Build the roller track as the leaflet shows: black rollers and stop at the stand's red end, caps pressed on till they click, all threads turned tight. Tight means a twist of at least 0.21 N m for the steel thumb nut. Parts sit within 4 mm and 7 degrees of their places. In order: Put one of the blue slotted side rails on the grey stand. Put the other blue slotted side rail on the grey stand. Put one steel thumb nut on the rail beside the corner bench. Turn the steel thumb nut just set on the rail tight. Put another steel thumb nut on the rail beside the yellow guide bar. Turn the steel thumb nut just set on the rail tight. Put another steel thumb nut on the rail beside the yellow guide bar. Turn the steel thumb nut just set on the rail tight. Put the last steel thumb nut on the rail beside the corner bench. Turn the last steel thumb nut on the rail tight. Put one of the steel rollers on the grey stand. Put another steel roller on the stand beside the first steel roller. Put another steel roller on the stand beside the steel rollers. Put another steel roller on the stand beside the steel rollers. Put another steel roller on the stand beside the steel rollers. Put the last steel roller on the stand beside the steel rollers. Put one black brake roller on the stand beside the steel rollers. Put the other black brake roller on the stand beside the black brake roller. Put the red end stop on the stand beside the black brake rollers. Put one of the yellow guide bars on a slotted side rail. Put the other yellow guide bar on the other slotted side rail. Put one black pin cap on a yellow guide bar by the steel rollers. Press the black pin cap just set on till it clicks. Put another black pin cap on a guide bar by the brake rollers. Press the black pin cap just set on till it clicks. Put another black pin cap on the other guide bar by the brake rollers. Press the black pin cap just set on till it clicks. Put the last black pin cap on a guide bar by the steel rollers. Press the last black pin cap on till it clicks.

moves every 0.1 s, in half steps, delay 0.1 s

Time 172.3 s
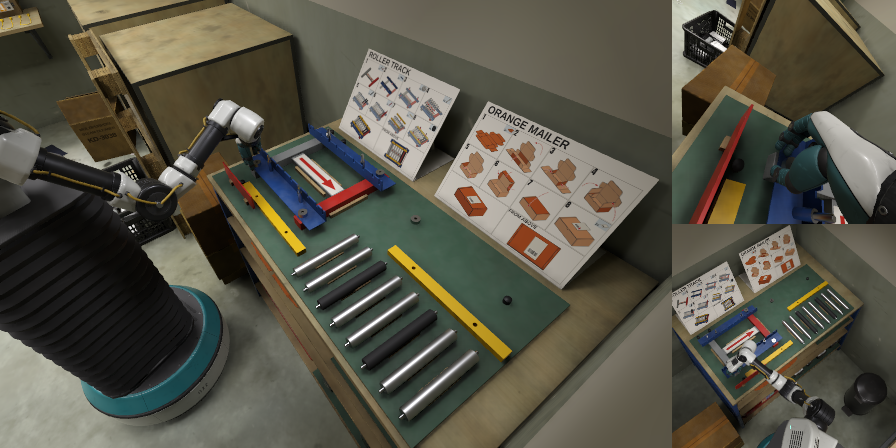C547 R418674485500600500458500591021t515529624i524565625m506565626r490540566l479539560e374643412

R519496494500502500500
R519498509
R521498512m499493498
R522498510m499492497
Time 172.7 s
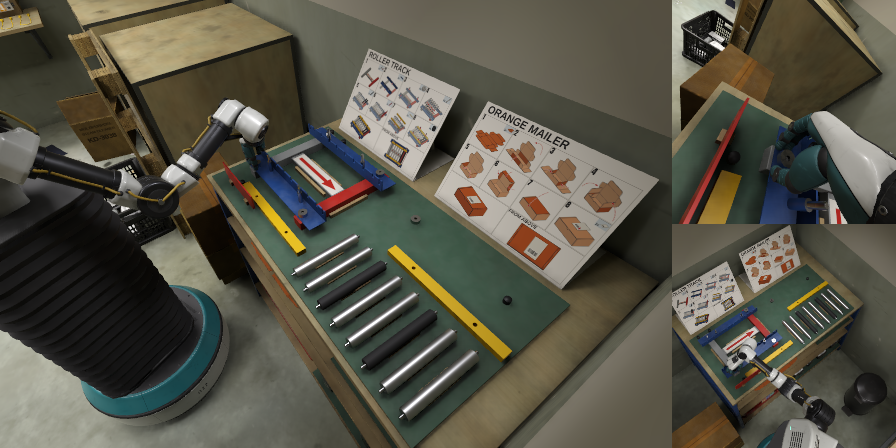C547 R421674485499600500458500591024t515529624i524565625m507571627r490540566l479539560e377641413

R525496505m499491497
R523496501m500492497
R516496510i499494499m500494498
R503498522i498491499m500498500
